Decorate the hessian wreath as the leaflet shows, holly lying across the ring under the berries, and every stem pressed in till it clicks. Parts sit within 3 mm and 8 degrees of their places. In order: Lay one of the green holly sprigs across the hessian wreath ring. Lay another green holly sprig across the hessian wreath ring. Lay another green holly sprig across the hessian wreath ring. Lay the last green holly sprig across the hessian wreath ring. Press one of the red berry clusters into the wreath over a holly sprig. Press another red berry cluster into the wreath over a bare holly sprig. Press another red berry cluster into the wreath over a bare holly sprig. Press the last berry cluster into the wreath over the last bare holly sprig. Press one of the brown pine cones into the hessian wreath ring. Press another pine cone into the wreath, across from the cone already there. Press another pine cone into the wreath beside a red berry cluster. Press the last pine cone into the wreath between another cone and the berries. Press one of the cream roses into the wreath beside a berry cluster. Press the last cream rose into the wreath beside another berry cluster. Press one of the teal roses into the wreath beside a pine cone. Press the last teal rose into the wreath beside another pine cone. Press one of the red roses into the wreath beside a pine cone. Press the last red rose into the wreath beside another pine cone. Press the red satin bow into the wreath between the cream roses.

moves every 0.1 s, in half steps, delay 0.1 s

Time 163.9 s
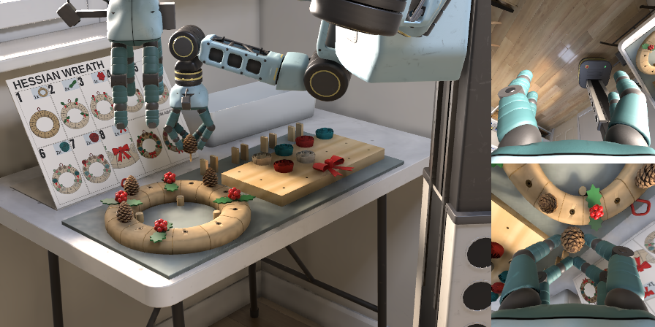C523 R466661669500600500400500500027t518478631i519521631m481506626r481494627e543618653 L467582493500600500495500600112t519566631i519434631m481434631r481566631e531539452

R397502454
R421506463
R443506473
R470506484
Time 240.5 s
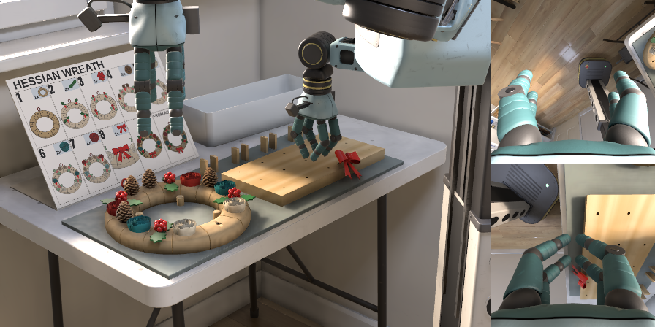C523 R541661649499600501428499569006t519489631i519511631m481511631r481489631e610601613 L480581481500600500495500600112t519566631i519434631m481434631r481566631e544539440

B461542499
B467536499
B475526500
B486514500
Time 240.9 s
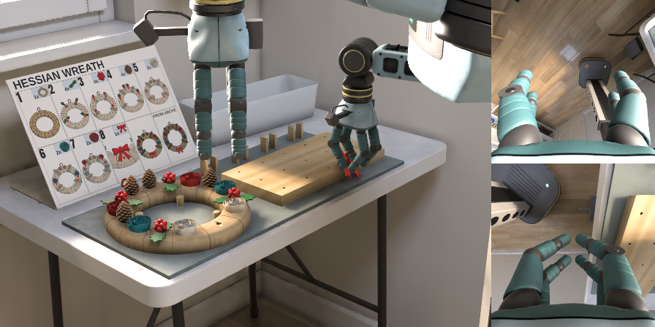C523 R556660635499600501428498569006t519489631i519511631m481511631r481489631e622602602 L494581466500600500495500600112t519566631i519434631m481434631r481566631e556539428

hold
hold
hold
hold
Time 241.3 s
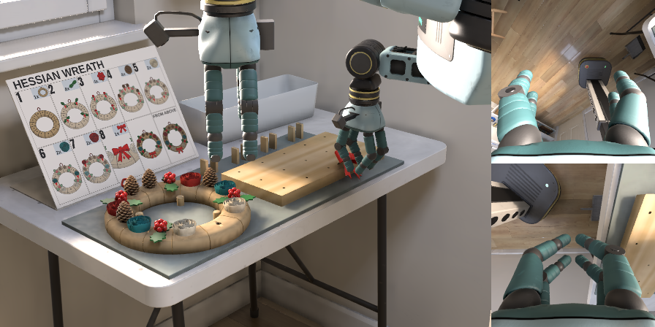C523 R557661634499600501428499569006t519489631i519511631m481511631r481489631e626602599 L496581466500600500495500600112t519566631i519434631m481434631r481566631e559538425

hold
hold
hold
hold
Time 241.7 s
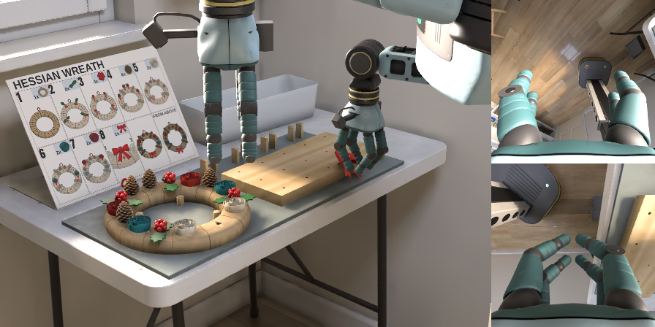C523 R558661633499600501428499569006t519489631i519511631m481511631r481489631e626601599 L496582465500600500495500600112t519566631i519434631m481434631r481566631e559539425

R501500506500500502500t500498500i500502500m500502500r500498500
R503498516504500507500t500486500i500513500m500514500r500486500
R508496531506502517500i500514500
R515498554509502527500
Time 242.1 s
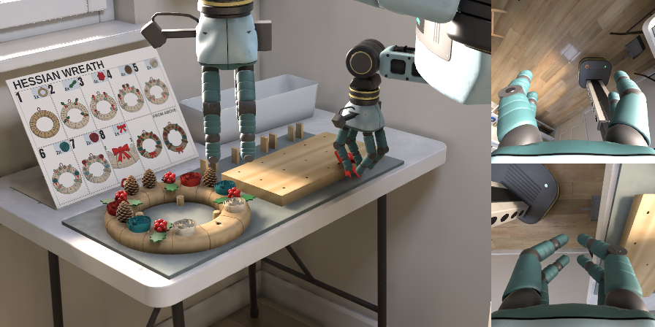C523 R557661635498600502428497569018t519482631i519517631m481517631r481483631e626601598 L496582465500600500495500600112t519566631i519434631m481434631r481566631e559539425

R519500576513504534500
R524500597516504540500
R525500613517504543500
R527500623517504543500
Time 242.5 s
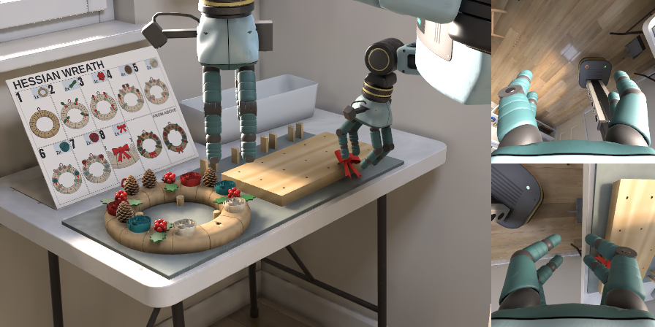C523 R559661646480598508431480570034t519475631i519525631m481525631r481475631e630596597 L496582465500600500495500600112t519566631i519434631m481434631r481566631e559539425

R528500627517504543500
R528504627519504543500
R527508625519506545500
R525518613519506545500
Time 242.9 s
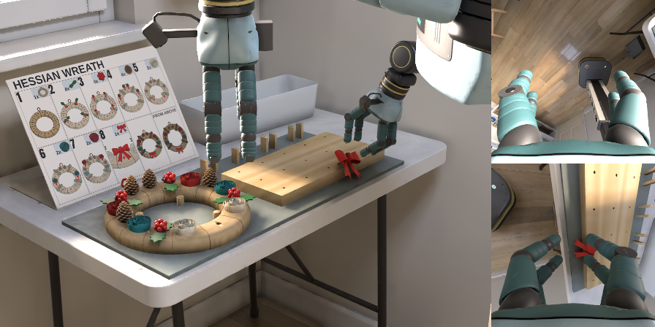C523 R563661666458589516439459568034t519475631i519525631m481525631r481475631e634592600 L496582465500600500495500600112t519566631i519434631m481434631r481566631e559539425

R524526597519506543500
R519530572516506538500
R514530548514504530500
R508520527510504518500
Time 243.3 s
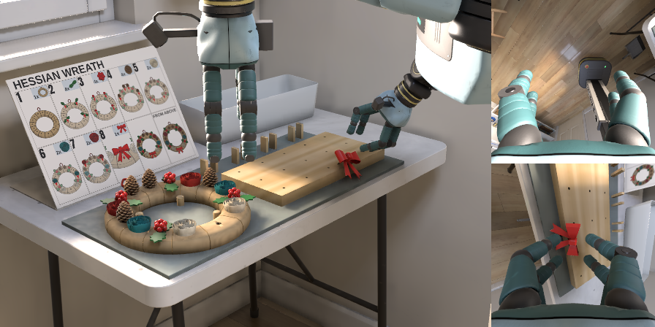C523 R565664681439575524453441565034t519475631i519525631m481525631r481475631e633594605 L496581466500600500495500600112t519566631i519434631m481434631r481566631e559539425

R504512511
hold
hold
hold
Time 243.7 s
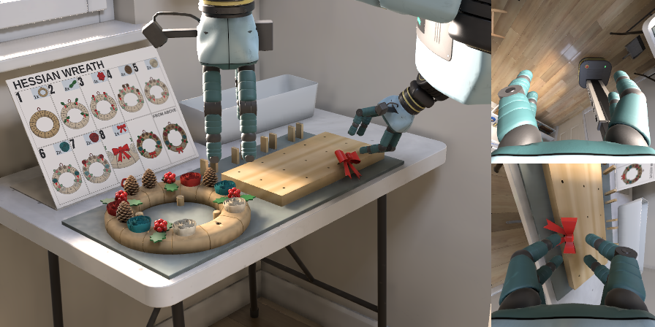C523 R566666683435571528457436564034t519475631i519525631m481525631r481475631e631597605 L496582465500600500495500600112t519566631i519434631m481434631r481566631e559539425

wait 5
R491516504498498502500
R483532507497498505500
R476544511
R474546511
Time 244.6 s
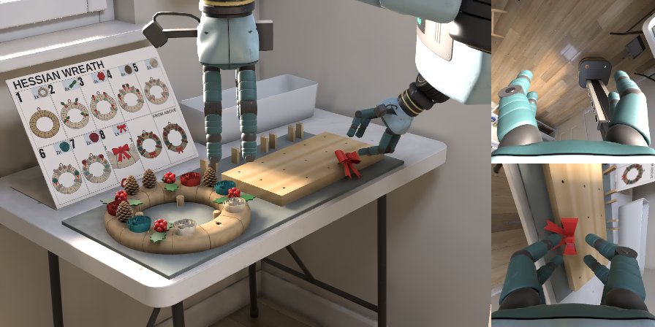C523 R564669684434570526458436564034t519475631i519525631m481525631r481475631e628599606 L496582465500600500495500600112t519566631i519434631m481434631r481566631e559539425

R474540511
R477532509
R483522507500500500500
R487514507t500505500i500494500m500495500r500505500
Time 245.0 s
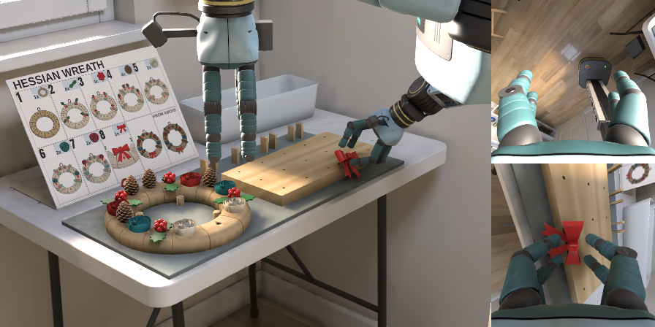C523 R560675685433570526458436564034t519475631i519525631m481525631r481475631e625602609 L496582466500600500495500600112t519566631i519434631m481434631r481566631e559539425

R493508504t500511500i500488500m500488500r500511500
R496506503t500511500i500488500r500511500
Rt500505500i500495500m500495500r500505500
Rt500511495i500481491m500482492r500518492
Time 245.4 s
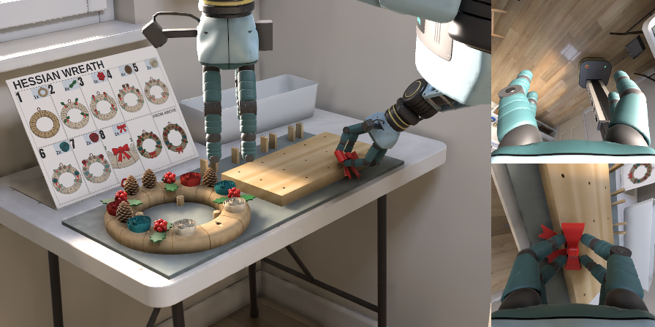C523 R559677686433570526458436564016t519485631i519517632m481517631r481483631e624603610 L496582466500600500495500600112t519566631i519434631m481434631r481566631e559539425

Rt500522488i500464478m500465479r500534480
Rt500529482i500456466m500456467r500542468
Rm500457467
Rr500541469
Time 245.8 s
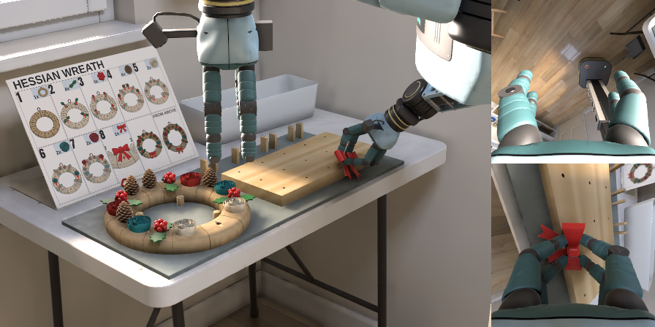C523 R558677686433570526458436564011t518487629i519515630m481515630r481486630e624604610 L496582465500600500495500600112t519566631i519434631m481434631r481566631e559539425

R500498500
R500496500
R500490500
R502480500
R502460500498500498500
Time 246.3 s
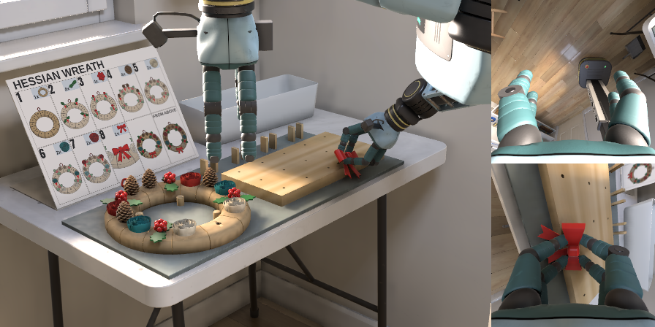C523 R558676686433570526458436564011t518487629i519515630m481515630r481486630e624603610 L496582466500600500495500600112t519566631i519434631m481434631r481566631e559539425

R500438500496500493500
R487426486495498487500e525476493
R462426463494498481500e513490481
R436442437491498477500e497506474
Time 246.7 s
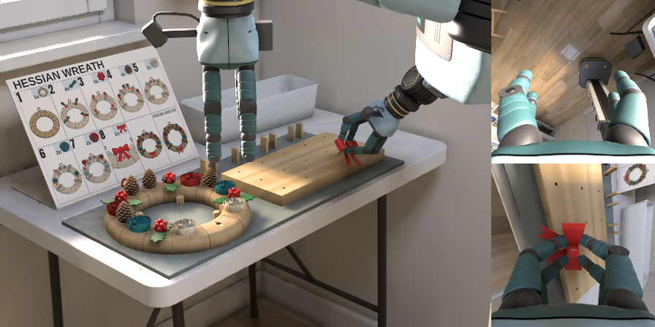C523 R558668686436572525456438565011t518487629i519515630m481515630r481486630e628600610 L496582466500600500495500600112t519566631i519434631m481434631r481566631e559539425

R418464419491498475500e483518477
R408482408491498475500
R405494403491498475500
R403496403491498475500
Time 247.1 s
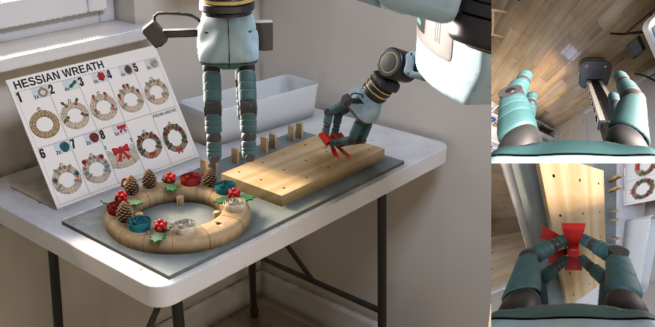C523 R547661674445581521447448567011t518487629i519515630m481515630r481486630e626602606 L496582465500600500495500600112t519566631i519434631m481434631r481566631e559539425

R403496403491498475500
R405496403491498473500
R405496403491498473500
R405496403491498473500
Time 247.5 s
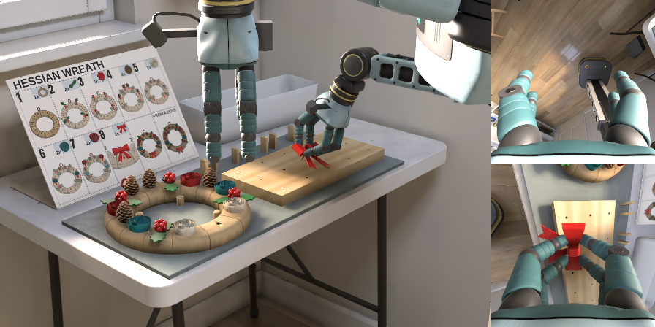C523 R530661656459590515439461569011t518487629i519515630m481515630r481486630e614611605 L496582465500600500495500600112t519566631i519434631m481434631r481566631e559539425

R403498403491496473500
R403498403491496475500
R405498403491496475500
R405496403491498475500
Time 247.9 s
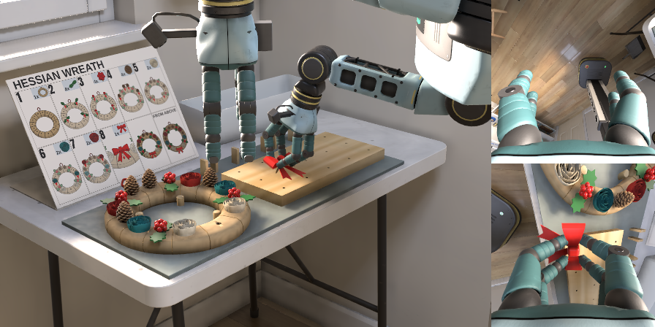C523 R516661642471595511434472569011t518487629i519515630m481515630r481486630e602617606 L496582465500600500495500600112t519566631i519434631m481434631r481566631e559539425

R404496401491498473500
R408498406491498473500
R417502415491496473500
R433504432491498477500
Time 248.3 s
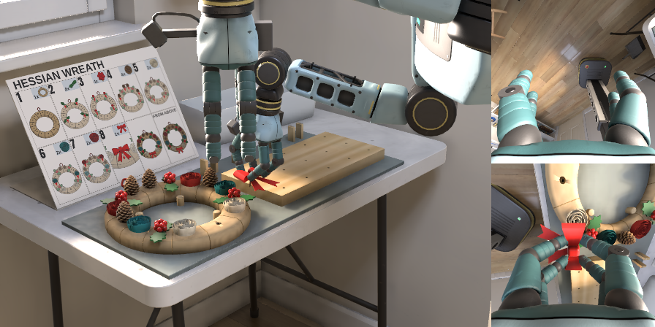C523 R501661626485599506430485570011t518487629i519515630m481515630r481486630e583621605 L496582465500600500495500600112t519566631i519434631m481434631r481566631e559539425

R451506451492498481500t501526484m500457466
R469504469493498487500
R485502485
hold
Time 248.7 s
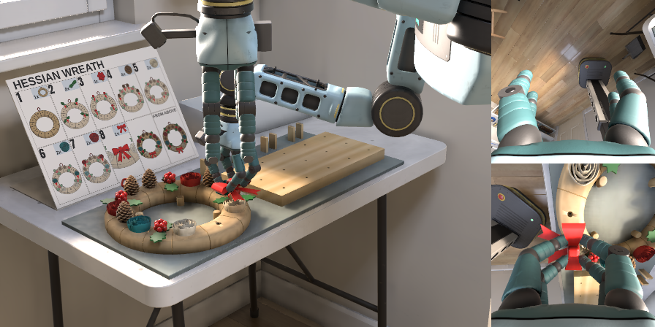C523 R492663616498600502428497569011t519487629i519515630m481515630r481486630e567620603 L496582465500600500495500600112t519566631i519434631m481434631r481566631e560539425

hold
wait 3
R504500501
hold
hold
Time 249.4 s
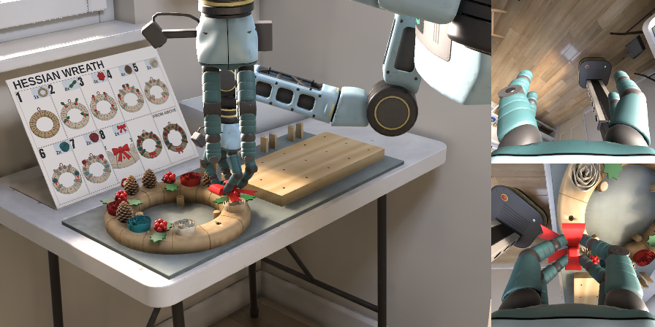C523 R491663615498600501428498569011t519487629i519515630m481515630r481486630e567620603 L496582465500600500495500600112t519566631i519434631m481434631r481566631e560539425

hold
hold
R493504493
R484512483
R476518472502498500500
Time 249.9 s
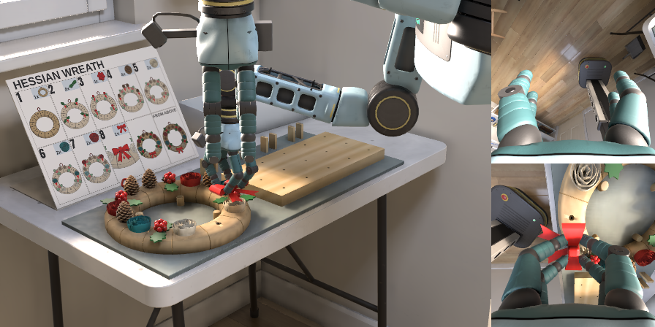C523 R491663615498600501428498569011t519487629i519515630m481515630r481486630e566620602 L496582465500600500495500600112t519566631i519434631m481434631r481566631e559539425

R475522468502498502500
R478524472
R483526479500498502500
R491528487
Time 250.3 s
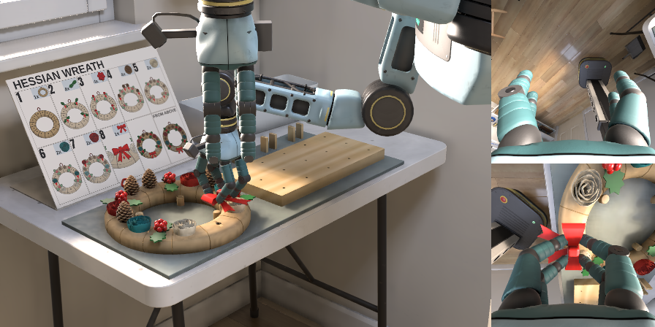C523 R487666610498600502427497568011t519487629i519515630m481515630r481486630e564620601 L496582465500600500495500600112t519566631i519434631m481434631r481566631e559539425

R497528495
R500528500
R500528502
R500530502
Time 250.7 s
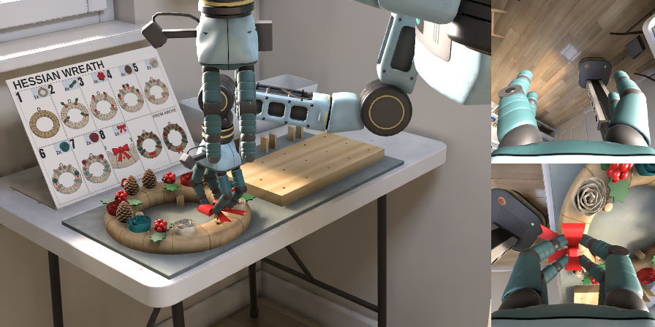C523 R486671609498600503427497568011t519487629i519515630m481515630r481486630e563619601 L496582465500600500495500600112t519566631i519434631m481434631r481566631e560539425

R502530502
R502530502
R500534502t500526485i500457466m500457465
R498528502
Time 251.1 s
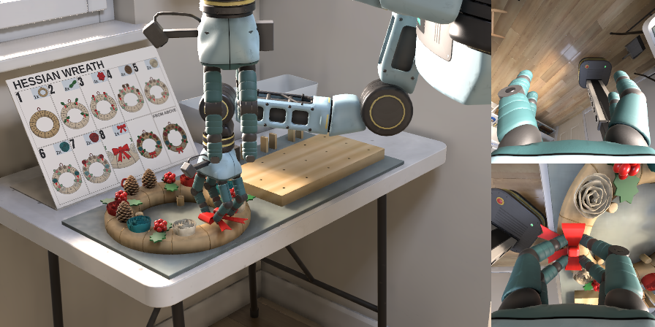C523 R486675609498600503427497568011t519487629i519514630m481515630r481486630e563619601 L496582465500600500495500600112t519566631i519434631m481434631r481566631e560539425

R500522502
hold
Rt500527483i500458467m500458467
R500518502
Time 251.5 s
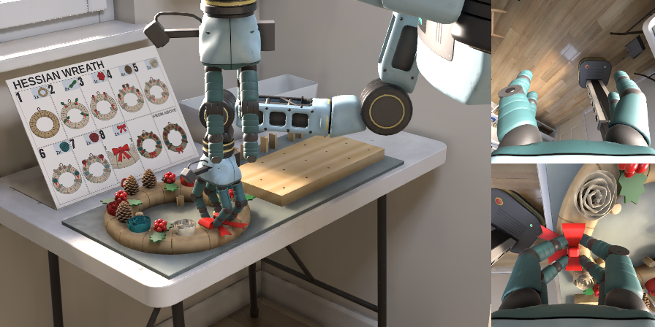C523 R486678609498600502427497568011t518487629i519515630m481515630r481486629e563619601 L496581465500600500495500600112t519566631i519434631m481434631r481566631e559539425

hold
hold
R500508502
R500500502t500521489i500465478m500465478r500533480
R500496502t500508497i500487495m500487495r500512495
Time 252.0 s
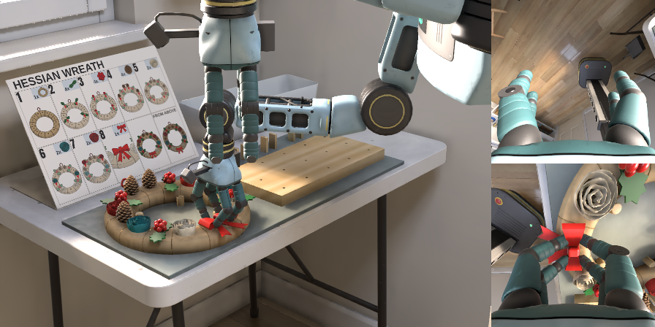C523 R486678609498600503427497568011t518487629i519515630m481515630r481486629e563619601 L496582465500600500495500600112t519566631i519434631m481434631r481566631e559539425

R500494502t500499500i500501500m500501500r500499500
R502492502t500497500i500503500m500503500r500497500
R502488502t500496500i500504500m500504500r500496500
R502478502
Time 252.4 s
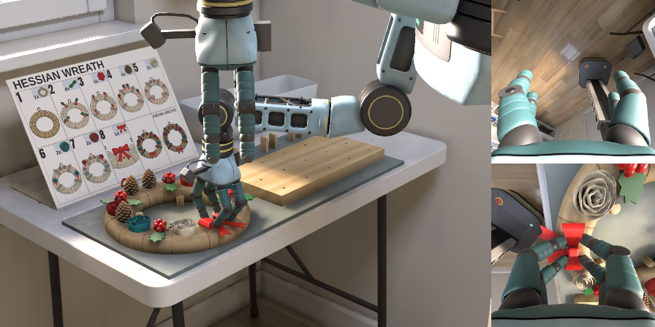C523 R486677609498600502427497568016t518485629i519517631m481517631r481484630e563620601 L495582465500600500495500600112t519566631i519434631m481434631r481566631e559539425

R502468502
R502448502t500498501i500503500m500503500r500498501
R503428505t501497501i500503500m500503500r500497501
R509404516t501496501i500503500m500503500r500497501
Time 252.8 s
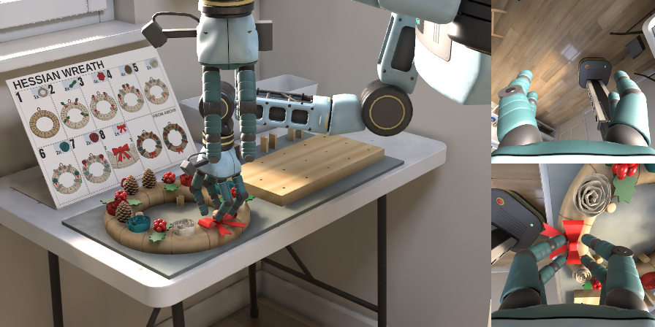C523 R486673609498600502427497568022t518482629i519520631m481520631r481481630e563620601 L496582465500600500495500600112t519566631i519434631m481434631r481566631e560539425

R517392531t500492501i500507500m500506500r500493501
R530404559t500483501i500516500m500516500r500483501
R544430585
R554460605i500511500r500488500
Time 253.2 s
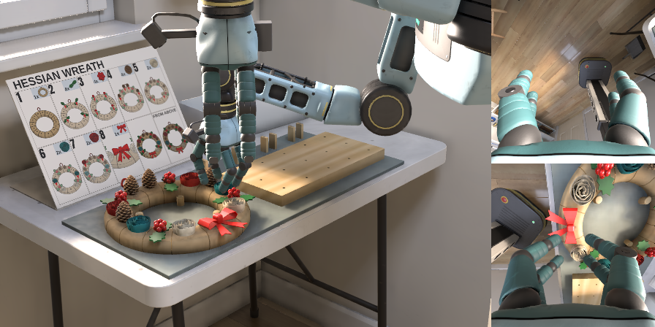C523 R488655614497600502427496568045t518469631i519530631m481530631r481471631e564620603 L496582465500600500495500600112t519566631i519434631m481434631r481566631e560539425

R561482618t500496500
R561494622
R564500624
R563500622
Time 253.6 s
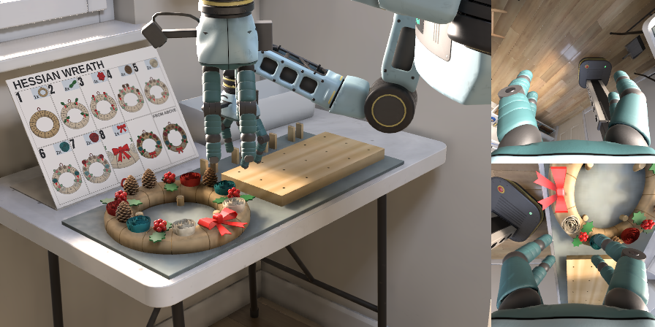C523 R497652632497600502427497568059t518462631i519537631m481537631r481462631e569620611 L496582465500600500495500600112t519566631i519434631m481434631r481566631e560539425

R563500622
R563500622
R561500620
R557502611
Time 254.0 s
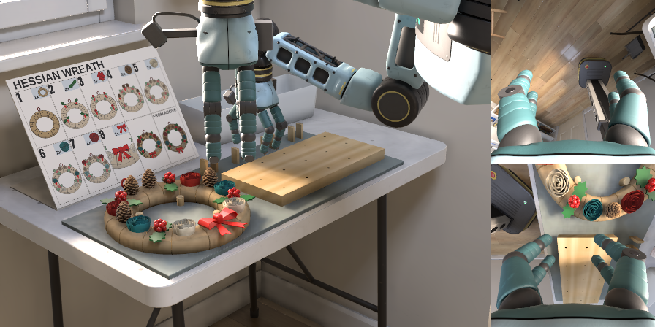C523 R506652649497600502427497568059t518462631i519538631m481538631r481462631e573620618 L496582465500600500495500600112t519566631i519434631m481434631r481566631e559539425

R550504596
R539506574
R529506553
R519504531
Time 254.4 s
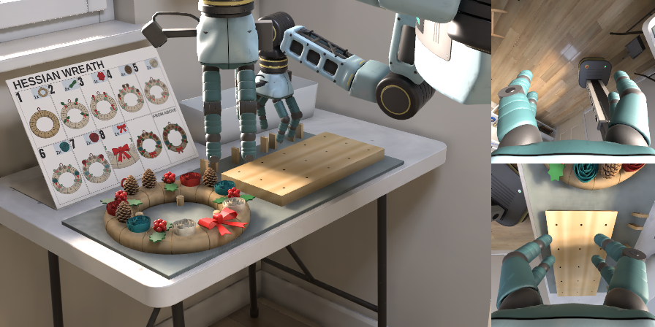C523 R514653666498600502427497568059t518462631i519538631m481538631r481462631e577619625 L496582466500600500495500600112t519566631i519434631m481434631r481566631e559539425

R509502514
hold
hold
hold
R502500500
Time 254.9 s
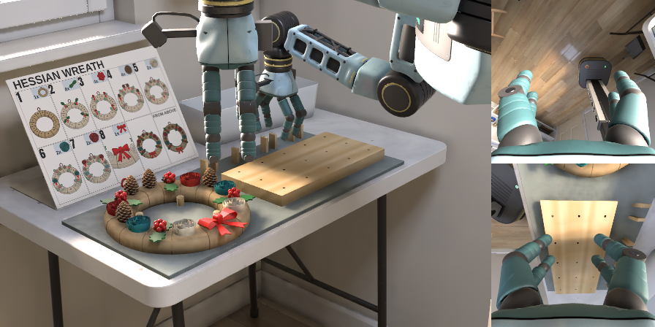C523 R516653670498600502427497568059t518462631i519538631m481538631r481462631e578618626 L496582466500600500495500600112t519566631i519434631m481434631r481566631e559539425

hold
R502500498
hold
hold
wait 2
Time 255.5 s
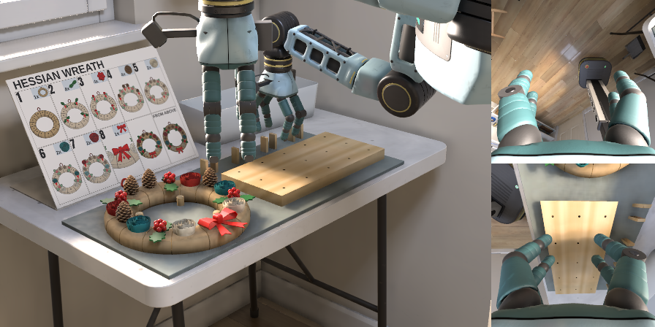C523 R516653669498600502427497568059t518462631i519538631m481538631r481462631e578618626 L496582466500600500495500600112t519566631i519434631m481434631r481566631e559539425

hold
hold
hold
hold
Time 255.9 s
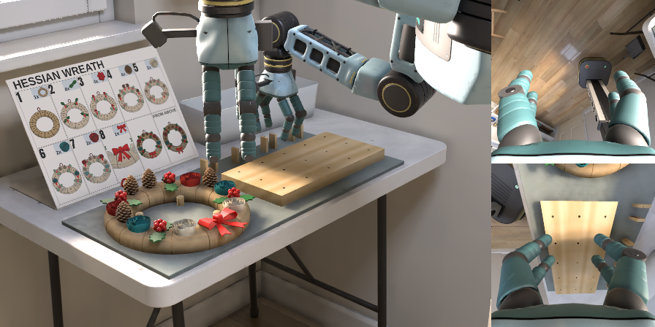C523 R516653669498600502427497568059t518462631i519538631m481538631r481462631e578618626 L496582466500600500495500600112t519566631i519434631m481434631r481566631e559539425

hold
hold
hold
hold
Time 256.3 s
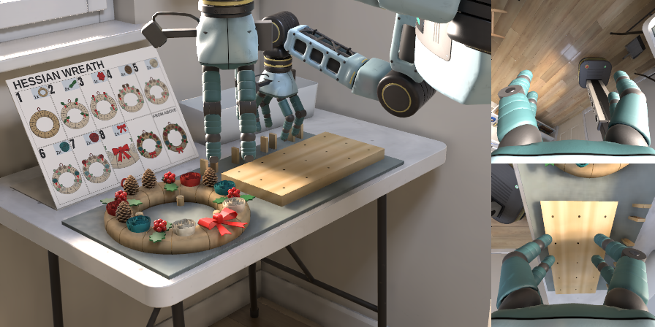C523 R516653669498600502427497568059t518462631i519538631m481538631r481462631e578618626 L496582466500600500495500600112t519566631i519434631m481434631r481566631e559539425

done
